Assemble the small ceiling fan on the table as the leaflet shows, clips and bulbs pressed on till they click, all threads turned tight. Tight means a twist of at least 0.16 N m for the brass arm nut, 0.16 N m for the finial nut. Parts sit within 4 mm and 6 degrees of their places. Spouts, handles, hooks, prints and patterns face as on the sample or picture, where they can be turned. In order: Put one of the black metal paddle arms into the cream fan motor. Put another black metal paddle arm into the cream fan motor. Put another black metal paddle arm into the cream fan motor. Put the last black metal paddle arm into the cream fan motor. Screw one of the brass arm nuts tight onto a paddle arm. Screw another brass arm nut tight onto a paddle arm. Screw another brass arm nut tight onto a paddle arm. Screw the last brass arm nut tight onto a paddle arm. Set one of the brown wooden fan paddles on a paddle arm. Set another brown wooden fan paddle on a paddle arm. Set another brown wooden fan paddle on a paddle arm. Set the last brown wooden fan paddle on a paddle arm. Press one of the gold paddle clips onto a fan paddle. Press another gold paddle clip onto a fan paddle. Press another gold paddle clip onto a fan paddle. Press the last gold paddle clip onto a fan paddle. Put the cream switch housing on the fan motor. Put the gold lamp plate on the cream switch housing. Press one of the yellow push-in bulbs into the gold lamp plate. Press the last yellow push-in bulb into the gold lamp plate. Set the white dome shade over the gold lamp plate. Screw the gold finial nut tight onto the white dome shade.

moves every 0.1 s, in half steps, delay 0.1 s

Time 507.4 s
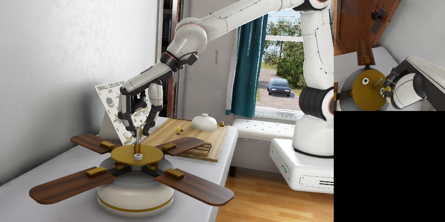C513 R483557452501600500401501488006t522553676i533581678m508579678r485561580l469560572e605455494

R502496506
hold
hold
hold
R499504498
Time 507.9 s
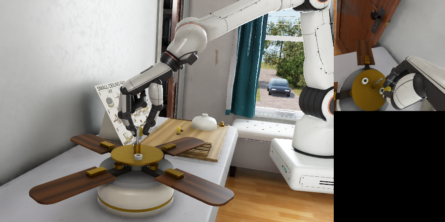C513 R483557453501600500401501488006t521553676i533581678m509578677r485561580l469560572e605455494

R498510494501500502500
R498512494
R499510498
R497510503
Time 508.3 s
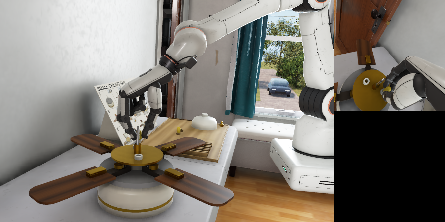C513 R482559452501600500401501488006t521553676i533581678m509578677r485561580l469560572e604456493

R496510506
R496510506
R496510506
R501510504
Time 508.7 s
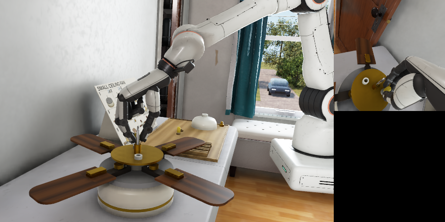C513 R481561452501600500401501488006t521553676i533581678m509578677r485561580l469560572e602457493

R505514502
R504506500
hold
hold
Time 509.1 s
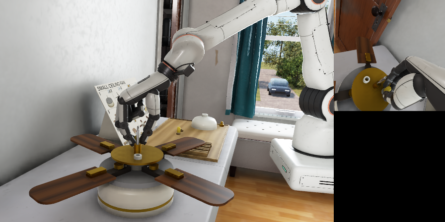C513 R481563453501600500401501488006t521553676i533581677m508578677r485561580l469560572e602457493

Rt500506498i500497499m500497499
Rt500502500i500499500m500499500
Rt500499500i500501500m500501500
Rt500499500i500502500m500502500
Rt500498500i500502500m500502500
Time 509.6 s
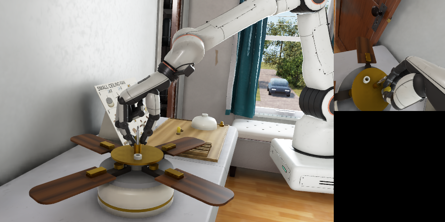C513 R481563453501600500401501488007t521552676i533581678m509579677r485561580l469560572e602457493

Rt500498500i500503500m500503500
Rt500498500m500503500
Rm500503500
Rt500499500m500504500r500500504l500499502
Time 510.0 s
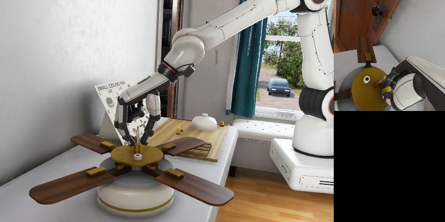C513 R481564453501600500401501488013t521549676i533585678m509582677r485561580l469560572e602457492

Rt500498500i500501500r501500506l500497507
Rt500498501m500503501r501498506l500498505
Rr501497509l501498507
Rl501499506
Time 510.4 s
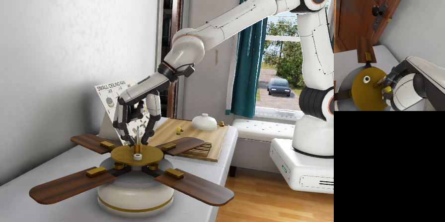C513 R481564453501600500401501488017t521548676i533586678m509586677r486561585l468557578e602457492

Rr500498505
R503494501r499499503
R501482502l501500502
R498468501501500497500
